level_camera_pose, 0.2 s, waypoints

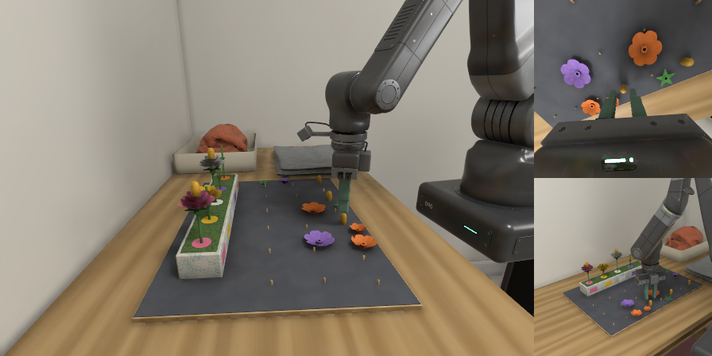R 154 251 551, 0 100 0, 31 0 95, 23. Camera 309, -1 33 95, 100 3 0
R539563388500600500531500595023

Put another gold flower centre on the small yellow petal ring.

R539567388
